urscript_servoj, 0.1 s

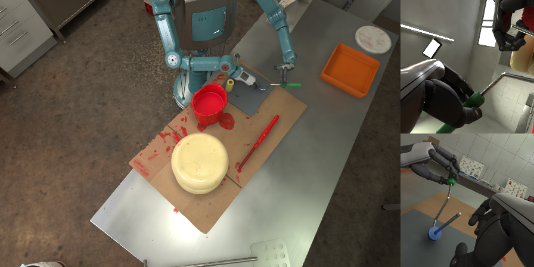R joints 47 5 -59 86 23 -48 41, 515 134 86, 10 44 -89, 84 45 31, 23, tips 16 20 107, 16 73 108, 6 44 74. L joints 24 44 -29 73 0 45 23, 582 281 135, 87 -41 -26, -1 52 -85, 16, tips 16 -28 124, 22 -59 125, 5 -60 125. Torso joints 368. Base. Camera 1071 -425 1160, -33 15 -93, 34 94 4
servoj([0.8282, 0.0859, -1.0273, 1.5053, 0.4073, -0.8364, 0.7069]) # right
rq_move(194) # right
set_thumb([0.016, 0.020, 0.107]) # right
set_index([0.016, 0.073, 0.108]) # right
set_middle([0.006, 0.044, 0.074]) # right
servoj([0.4259, 0.7699, -0.5033, 1.2802, -0.0050, 0.7901, 0.3946]) # left
rq_move(212) # left
set_thumb([0.016, -0.028, 0.124]) # left
set_index([0.022, -0.059, 0.125]) # left
set_middle([0.005, -0.060, 0.125]) # left
set_torso([0.368])
set_base([0.000, 0.000, 0.0000])

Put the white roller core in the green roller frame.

servoj([0.7676, 0.1626, -0.9715, 1.7290, 0.4112, -1.0391, 0.8664]) # right
set_middle([0.006, 0.044, 0.073]) # right
servoj([0.4250, 0.7703, -0.5028, 1.2807, -0.0053, 0.7903, 0.3933]) # left
rq_move(252) # left
set_thumb([0.017, -0.049, 0.117]) # left
set_index([0.020, -0.046, 0.119]) # left
set_middle([0.005, -0.053, 0.122]) # left
set_base([0.000, 0.000, 0.0003])
